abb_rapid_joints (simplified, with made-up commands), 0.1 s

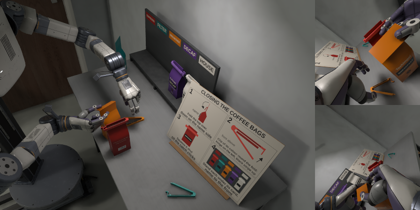R joints 55 41 -112 119 126 86 25, 495 -76 177, 70 71 9, 72 -70 0, 22, tips 16 21 124, 15 73 125, 7 44 74, -10 40 66, -21 39 59. L joints 53 28 -63 92 54 -54 0, 596 18 104, 12 -5 -99, -59 80 -11, 62, tips 15 -8 124, 24 -85 125, 6 -85 125, -10 -41 66, -21 -39 60. Torso joints 716. Base. Camera 745 -743 891, -2 71 -71, 100 4 1
T_ROB_R: MoveAbsJ [55.2,41.0,-111.8,118.7,126.2,86.0,25.0], v10, fine, tool0;
T_ROB_R: g_MoveTo 21.8;
T_ROB_R: Set_thumb [15.9,21.4,124.1];
T_ROB_R: Set_index [14.7,72.8,125.0];
T_ROB_R: Set_middle [6.7,43.5,73.6];
T_ROB_R: Set_ring [-9.6,40.3,66.0];
T_ROB_R: Set_little [-21.0,39.0,59.2];
T_ROB_L: MoveAbsJ [53.0,27.7,-63.2,91.7,53.7,-54.1,0.2], v10, fine, tool0;
T_ROB_L: g_MoveTo 61.7;
T_ROB_L: Set_thumb [15.3,-8.2,124.0];
T_ROB_L: Set_index [24.0,-84.9,125.1];
T_ROB_L: Set_middle [6.1,-84.9,125.1];
T_ROB_L: Set_ring [-9.9,-40.5,65.8];
T_ROB_L: Set_little [-21.1,-39.0,59.5];
Set_torso [716.2];
Set_base [0.0,0.0,0.0];

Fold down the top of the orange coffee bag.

T_ROB_R: MoveAbsJ [55.1,40.2,-113.2,116.7,125.7,86.3,26.7], v100, fine, tool0;
T_ROB_R: Set_thumb [14.8,20.6,124.2];
T_ROB_R: Set_index [14.6,72.6,124.9];
T_ROB_R: Set_middle [6.6,43.6,73.8];
T_ROB_R: Set_ring [-9.6,40.3,65.9];
T_ROB_R: Set_little [-20.8,38.9,59.2];
T_ROB_L: MoveAbsJ [55.0,24.2,-64.8,79.0,64.8,-54.1,-13.5], v600, fine, tool0;
T_ROB_L: g_MoveTo 61.4;
T_ROB_L: Set_thumb [14.7,-7.6,124.2];
T_ROB_L: Set_index [24.1,-85.1,125.1];
T_ROB_L: Set_middle [6.0,-84.7,125.1];
T_ROB_L: Set_ring [-9.9,-40.3,65.2];
T_ROB_L: Set_little [-20.7,-39.1,60.0];
Set_base [-0.1,-0.2,0.0];
